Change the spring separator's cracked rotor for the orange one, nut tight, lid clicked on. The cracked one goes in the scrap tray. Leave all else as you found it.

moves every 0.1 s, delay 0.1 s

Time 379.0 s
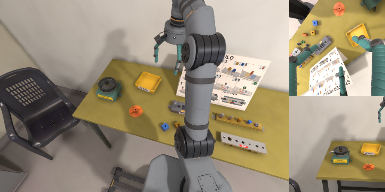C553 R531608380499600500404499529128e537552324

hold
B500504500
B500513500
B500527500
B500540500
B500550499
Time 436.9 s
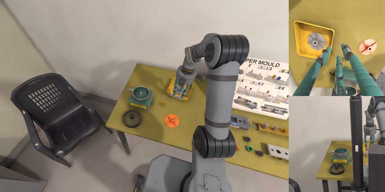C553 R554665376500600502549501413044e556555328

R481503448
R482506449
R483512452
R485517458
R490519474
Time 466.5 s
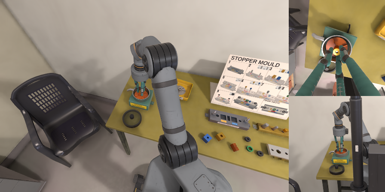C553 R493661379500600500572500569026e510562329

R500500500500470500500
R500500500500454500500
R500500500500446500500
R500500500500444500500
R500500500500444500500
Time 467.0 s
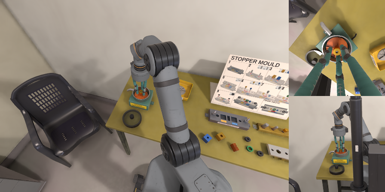C553 R493661379500600500518500598033e512562329

R500500500500444500500
R500500500500445500500
R500500500499445500500
R500500500499444500500
R500500500500444500500
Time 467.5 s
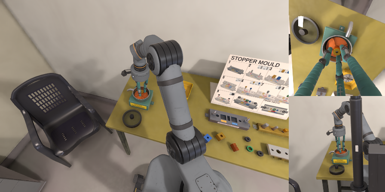C553 R493661379500600500424500564033e514562331

R500500500500444501500
R500500500499445501500
R501500500499445500500
R500500500500444500500e500500500
R500500500500444500500
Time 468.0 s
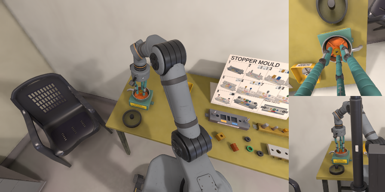C553 R494661379500600500406500466033e516562331

R499500500500445500500
R500500500500445500500
R501500500500444500500
R500500500500444500500
R500500500499444500500
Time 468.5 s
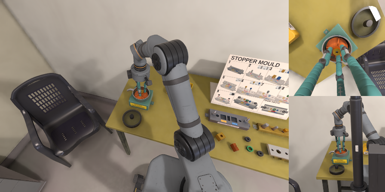C553 R493661379500600500482500402033e518562331

R500501500499444500500
R500501500500445500500
R500500501500445500500
R500499500500449500467
R500500500500472500500
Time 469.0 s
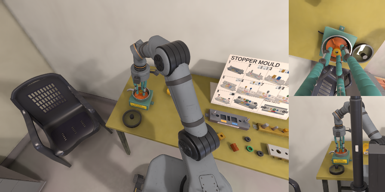C553 R493661379500600500576500435033e520564332

R500500500500501500500
R500500500500528500500
R500500500500547500500
R500500500500555500500
R500500500500556500500
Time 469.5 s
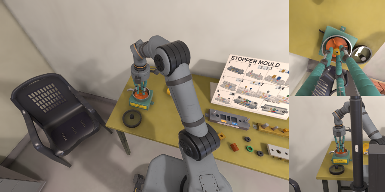C553 R494661379500600500567500426026e519563332

R500500500500555500500
R500500500500555500500
R500500500500556500500
R500500500500556500500
R500500500500556500500
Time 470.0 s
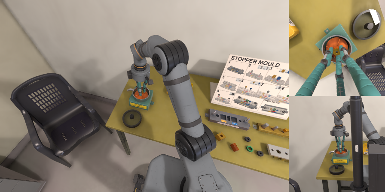C553 R493661379500600500469500405026e518563332

R500500500500556500500
R500500500500556500500
R500500500500555499500
R500500500500555499500
R500500500500556500500
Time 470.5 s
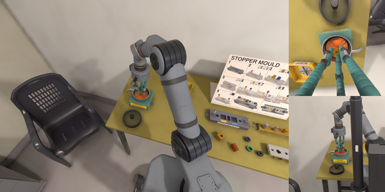C553 R493661379500600500402500479026e516562331

R500500500500556500500
R500500500500556500500
R500500500500556500500
R500500500500555499500
R500500500500555500500
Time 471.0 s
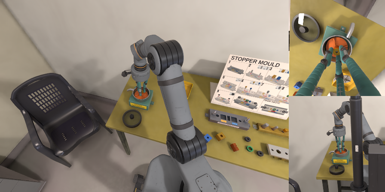C553 R493661379500600500433500574026e514562331

R500500500500556500500
R500500500500556499500e491501496
R500500499500556500500
R500500499500556500500
R500500500500552499500
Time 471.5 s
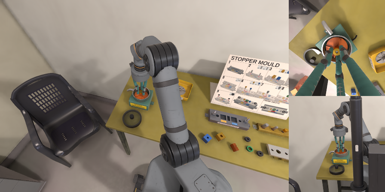C553 R494661379500600500531500595026e511562329

R500500499500532499500
R500500499500511500500
hold
hold
R500500499500495500510
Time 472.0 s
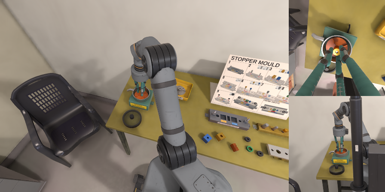C553 R493661379500600500573500569026e510563328

R500500499500487500507
R500500500500470500500
R500500501500453500500
R500500501500445500500
R500500500500444500500
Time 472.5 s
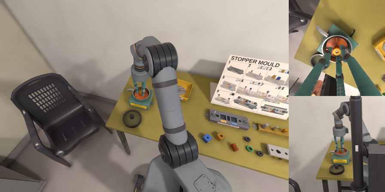C553 R493661379500600500537500593033e511562329

R500500499500445500500
R500500500500445500500
R500500501499444500500
R500500501499444500500
R500500500500445500500
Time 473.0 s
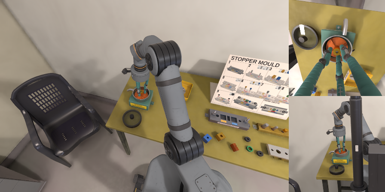C553 R493661379500600500438500579033e513562330

R500500499500445500500
R500499499500444500500
R500500500499444500500
R500500501499444500500
R500500501499445501500
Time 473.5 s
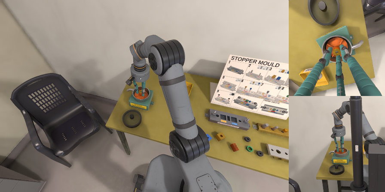C553 R493661379501600500401501486033e515562331

R500500500500445501500
R500500500500444500500
R500500500500444500500
R500500500499444500500
R501500500500445500500
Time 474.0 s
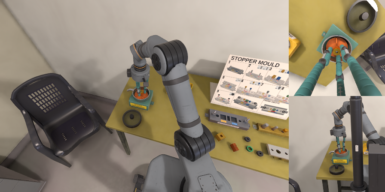C553 R493661379500600500463500407033e518563332

R500500500500445500500
R500500500500444500500
R500500500500444500500
R500500500500444500500
R500500500500449500467
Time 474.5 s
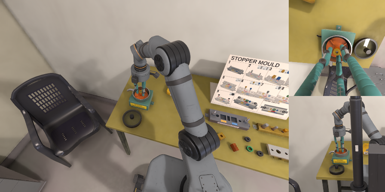C553 R494661379500600500561500421033e520563332

hold
R500500500500501500500
R500500500500528500500
R500500500500547500500
R500500500500554500500
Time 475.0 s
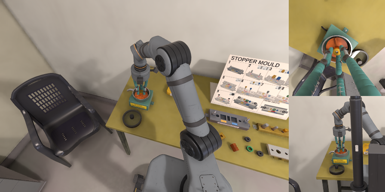C553 R494661379500600500580500440027e520564332

R500500500500556500500
R500500500500556500500
R500500500500556500500
R500500500500556500500
R500500500500556500500
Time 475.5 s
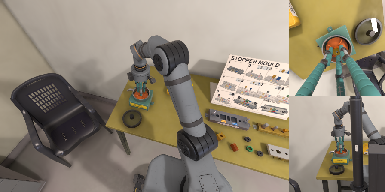C553 R493661379500600500490500401026e519563332

R500500500500555500500e493498498
R500500500500555500500
R500500500500556500500
R500500500500556500500
R500500500500555500500
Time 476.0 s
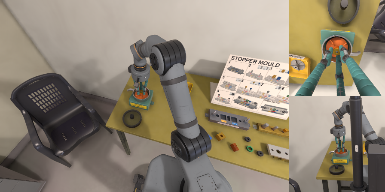C553 R494661379500600500409500459026e516562331

R500500500500556500500
R500500500500556500500
R500500500501555500500
R500500500500555500500
R500500500500556500500
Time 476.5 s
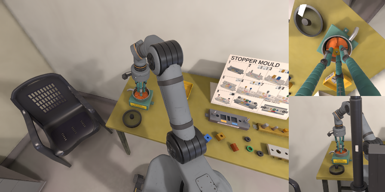C553 R493661379500600500419500558026e514562331

R500500500500556499500
R500500500500556499500
R500500499500556500500
R500500499500555500500
R500500499500555499500
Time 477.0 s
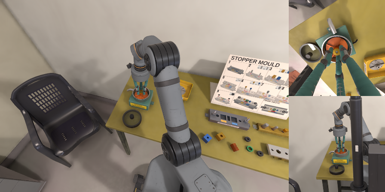C553 R494661379499600500510500599026e512562330

R500500499500552499500
R500500499500533500500
R500500499500512500500
hold
hold
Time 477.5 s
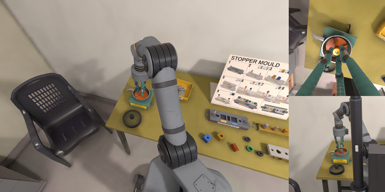C553 R493661379499600500572500569026e510562328

R500500499500507499500
R500500499500513499500
R500500499500510500500
hold
hold
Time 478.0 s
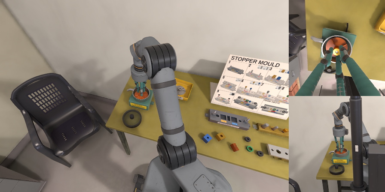C553 R494661379500600500580500560026e510563328

R500500499499507500500
R500500499499513500500
R500500499500510500500
hold
hold
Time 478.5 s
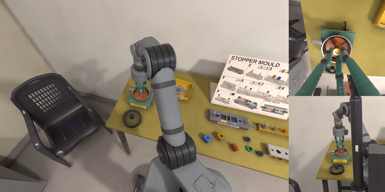C553 R493661379500600500586500551025e509563328

R500500500500502500512
hold
hold
R500500500
hold
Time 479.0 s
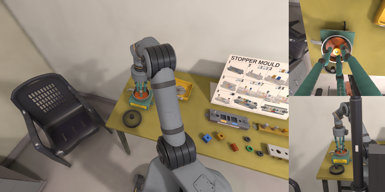C553 R493662379500600500587500549038e509563328

hold
R500490500
R499482498
R494480483
R487483467500500500512
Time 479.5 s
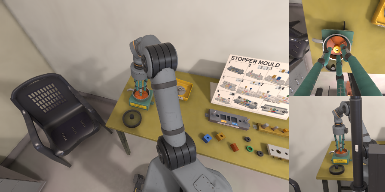C553 R493657378500600500587500549038e510561327

R482489456
R481498452
R481506451
R481513453
R484523461
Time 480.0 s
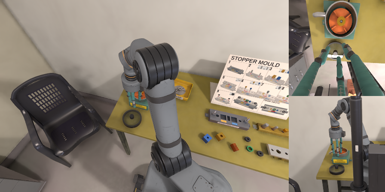C553 R483655354500600501587500549050e505551309

R489532472
R495530485
R499521495
R500511500
R500504500
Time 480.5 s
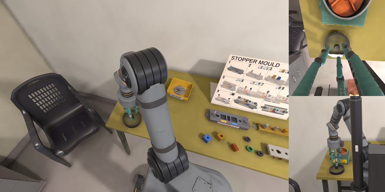C553 R480668343500600500587500549050e499553306

hold
R500500500
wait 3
R500504500500500500488
R500509500
R500513500
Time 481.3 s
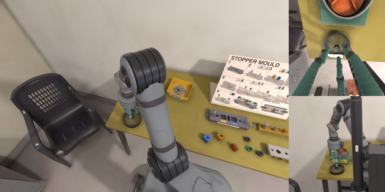C553 R480670344500600500587500549048e498553307

R500515500
R500513500
R501510500
R501505500
hold
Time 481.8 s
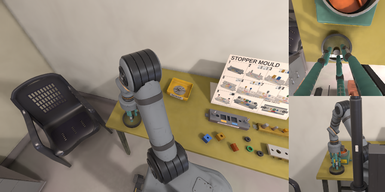C553 R480677344500600500587500549038e496557311

hold
R500500500500500500462
hold
hold
hold
hold
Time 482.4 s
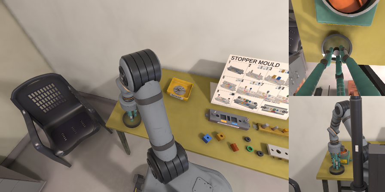C553 R480677344500600500587500549026e496557311

hold
hold
hold
hold
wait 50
R500492500500498500500
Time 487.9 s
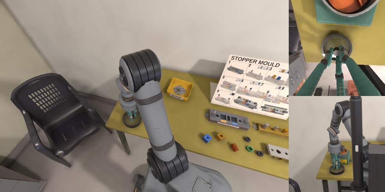C553 R480677344500600500587500549025e496557311

R500482500500495500500
R500469501500492500500
R501460502500489500500
R503456508499488500500
R506457516499487500500
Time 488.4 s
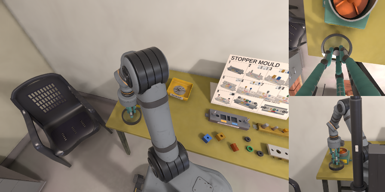C553 R480665344500600501581500559025e500551305

R510463528500487500500
R514472537500487500500
R517483542500487500500
R518491546500487500500
R518498546500487500500
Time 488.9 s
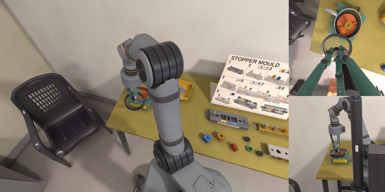C553 R486647359500600500564500577025e508550310

R517504544500488501500
R512512533501490501500
R508517520501492500500
R503515508502494500500
R500511502
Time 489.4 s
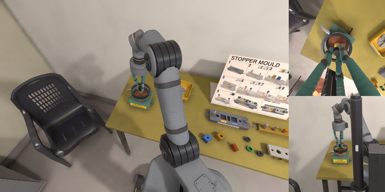C553 R493651378500600499547501588025e512559326

hold
hold
hold
hold
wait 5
R500500500
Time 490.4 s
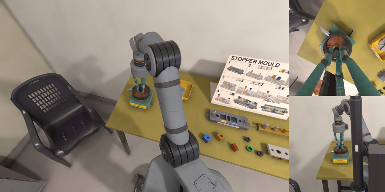C553 R494654379500600500545500589025e512560327

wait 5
R500502500
R500504500
R500505499
R500504499
R500505500
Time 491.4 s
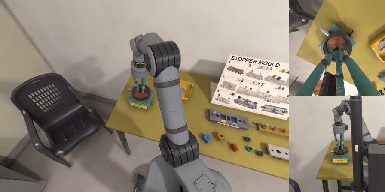C553 R494655379500600501545500589025e511560327

R500508500
R500510500
R500511500
R500511499
hold
hold
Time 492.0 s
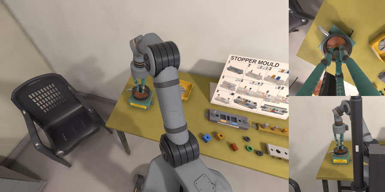C553 R493655380500600501545499589025e511561328

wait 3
R500506499
R500501499499500500513
R500500499
R500500500
hold
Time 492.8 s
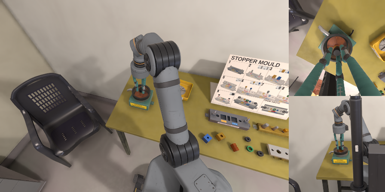C553 R494655379500600500545500589035e512560327

R500499500500500500540
R500493500500500500540
R500484500500500500540
R500472500500500500540
R500464500500500500533
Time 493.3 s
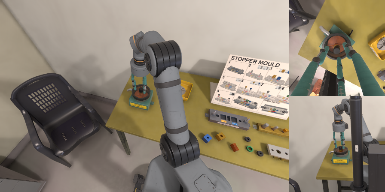C553 R493650379500600500545500589062e512559326

R500461500
R500462501
R500471501
R500481500
R500491500
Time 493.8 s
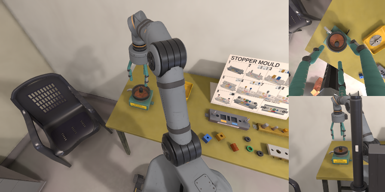C553 R493632379499600500545500589090e514557324

hold
hold
hold
hold
hold
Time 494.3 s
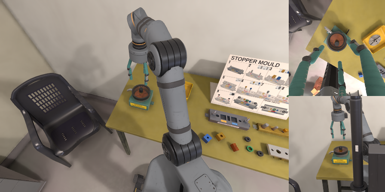C553 R493630379500600500545500589090e514557324

hold
hold
hold
hold
hold
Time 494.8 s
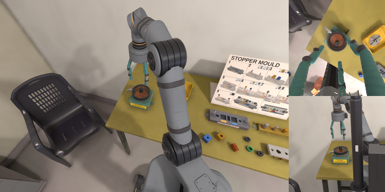C553 R493630379500600500545500589090e514557324

done
